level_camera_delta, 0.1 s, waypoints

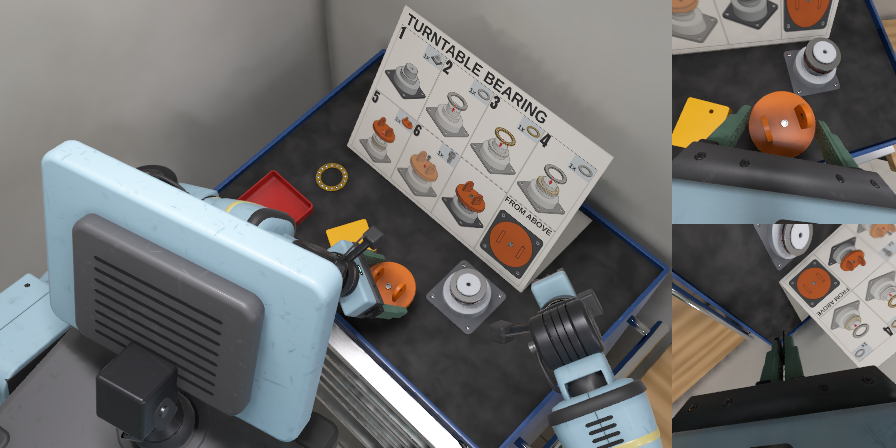R 267 1136 440, 22 82 53, -42 -41 81, 5. L 13 1268 523, 56 80 20, 34 0 -94, 89. Base. Camera 1332, -5 89 45, 100 6 0

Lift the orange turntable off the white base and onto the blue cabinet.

R501501500500500500496 L498546500500500500492 B500500500
